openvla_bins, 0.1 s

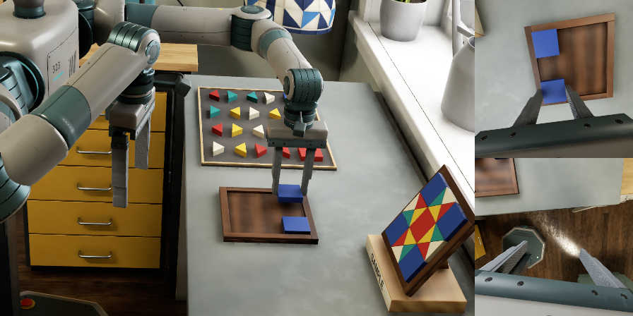R -192 41 1429, -8 87 48, -16 47 -87, 128. L 119 70 1808, -8 87 48, -99 -3 -10, 55. Camera 967, 8 -87 -48

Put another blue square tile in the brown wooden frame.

128 128 128 128 128 128 255 128 130 130 128 128 128 100
